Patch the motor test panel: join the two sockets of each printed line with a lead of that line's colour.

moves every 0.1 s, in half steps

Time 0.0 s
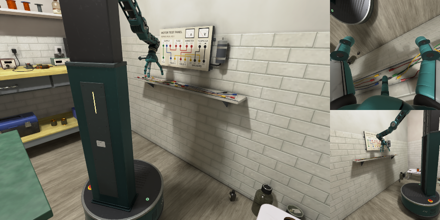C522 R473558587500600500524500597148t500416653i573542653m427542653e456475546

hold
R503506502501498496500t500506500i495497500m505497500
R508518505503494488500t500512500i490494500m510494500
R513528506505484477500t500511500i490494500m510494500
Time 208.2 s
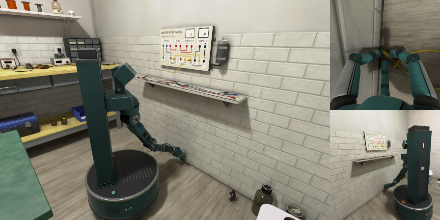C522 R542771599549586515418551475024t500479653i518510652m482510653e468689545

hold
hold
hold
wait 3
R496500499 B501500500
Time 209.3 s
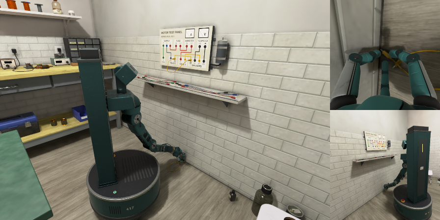C522 R542772599549586515418551475024t500479653i518510652m482510653e468691543

hold
hold
hold
R502508508502494497500
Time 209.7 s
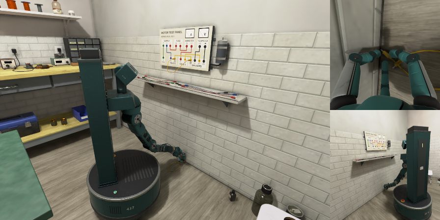C522 R542771599549586515418551475024t500479653i518510652m482510653e468691543

R503514517502490494500
R503510514501492496500
R500502507
hold
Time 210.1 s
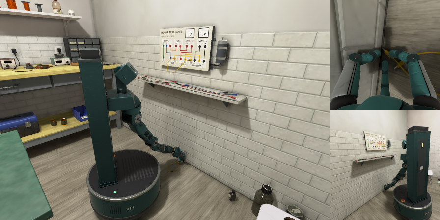C522 R542773601551584518421554471024t500479653i518510652m482510653e471688548

hold
hold
R500510500e498512496
R500524500e498526496
R500534500e499536497
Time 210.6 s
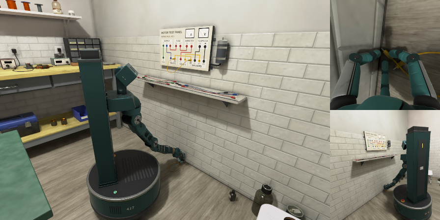C522 R542775601551584518421554471024t500479653i518510652m482510653e471690547

R502528501e501530498
R500516500e501516498
Re501504498
Rm497501501
Ri502501502m497502502
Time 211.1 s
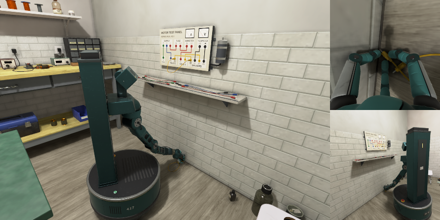C522 R543779602551584518421554471021t500479653i516509651m484509651e471694547

hold
Rt500503500i501501502m499501502
R494512494t500505500i498499501m502499501
R493516493501498503500t500505500i497498501m503498501
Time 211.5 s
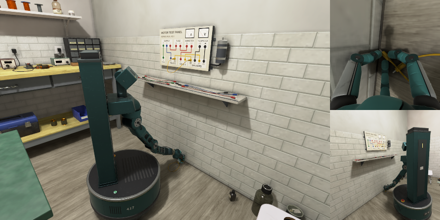C522 R543779602551584518421554471015t500483653i514508651m487508651e471694548

R494518491t500505500i497498501m503498501
R494516491t500502499i500500501m501500500
R494514491498500503500t500506496i494496496m506496496
Rt500510494i488493493m512493493
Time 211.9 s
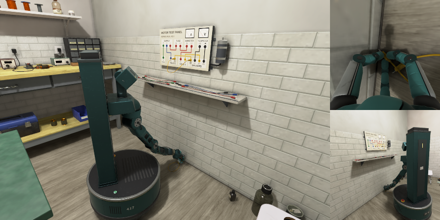C522 R543779602550584519421554471008t500489650i511507650m488507650e472694548

R494514491t500511494i486492491m515492491
Rt500513493i480488487m520488487
Rt500514492i478487484m522487484
hold
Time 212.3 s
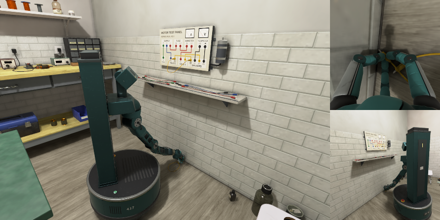C522 R543779601551584519421554471006t500492648i511506650m489506650e472694548

Rt500512493m522487484
Rt500511494i477487484m523487484
Ri477487483m524487483
Ri476487482
hold
Ri476487483m524487483
Ri476488483m525488483
R493506493t500510495i475488482m525488482e504488505
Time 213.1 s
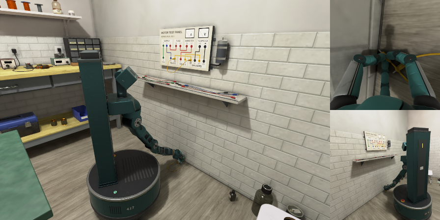C522 R543779601551584519421555471005t500492648i511506650m489506650e472694547

R493494493i475488482m525488482e504474505
R494476494t500509496i475488482m525488482e500464500
R499454497t500505497i476489483m524489483e490470486
R500444500t500503499i477490485m523490485e485472479
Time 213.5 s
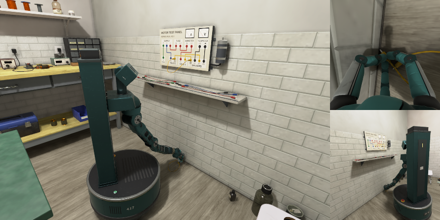C522 R542775601550585518421553470003t500496647i511506650m489506650e471689547

R498448499i478491485m522491485e488468485
R500452500t500502499i478491486m522491486e496460495
R500456500t500502499i479492486m522492486e498458499
R500460500t500501500i479493487m521493487e503456502
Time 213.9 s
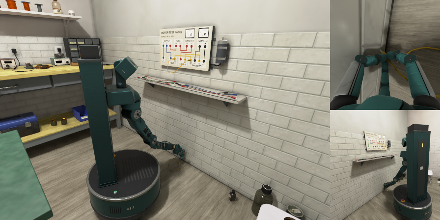C522 R542763601550585518421553470003t500495647i511506650m489506650e469681545

R500460500i479493487m521493487e502456501
R501460498t500500501i480494488m520494488e502458501
R501464498t500499500i480495488m520495488e504454505
R500474500t500499501i481495489m520495489e519440526
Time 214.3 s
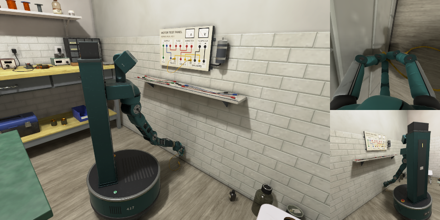C522 R542755600550585518420553470004t500495648i511506650m489506650e470671545

R500486500t500498501i481495489m519496489e516458523
Ri480495489m520495489e506486509
Ri481495489m520496489
Rt500498501i480495488m520496488
